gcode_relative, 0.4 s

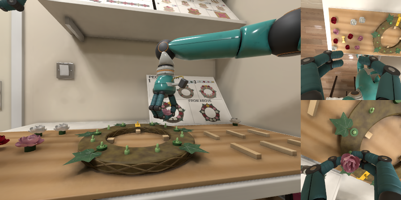R 558 -127 915, 0 1 -100, -56 83 1, 8, tips 0 -17 130, 12 8 131, -12 8 131. L 480 284 1179, 0 0 -100, 0 -100 0, 32, tips 0 25 130, 12 -24 131, -12 -24 131. Base. Head -9 0. Camera 184 -15 981, 99 -16 0, -16 -99 0

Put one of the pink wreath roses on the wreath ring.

T1 G91 G1 X-0.6 Y-0.8 Z-14.8 A0.0 B0.0 C0.0 S5.1
T2 G91 G1 X0.0 Y0.0 Z0.0 A0.0 B0.0 C0.0 S32.5
